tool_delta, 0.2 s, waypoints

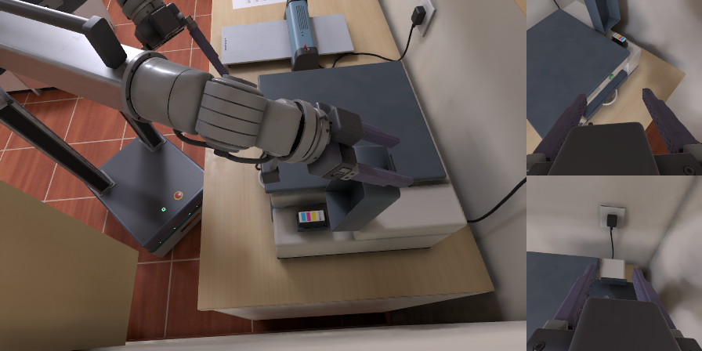R 151 352 204, 85 53 5, 6 0 -100, 52. L -142 395 408, 52 71 -47, -67 0 -74, 80. Camera 715, -7 88 47, 100 8 0

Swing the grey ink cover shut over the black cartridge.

R498500522499492500500 L500500500
